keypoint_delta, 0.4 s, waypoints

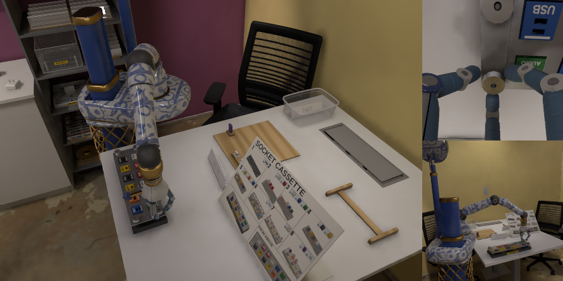R -197 895 699, -1 100 -1, 10 1 100, 34, tips 0 -25 146, 22 12 146, -22 13 147. Base. Camera 962, -1 64 77, 100 2 0

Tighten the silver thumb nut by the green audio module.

R500498501502501524499500476t500506501i493497501m506497500 B500500500
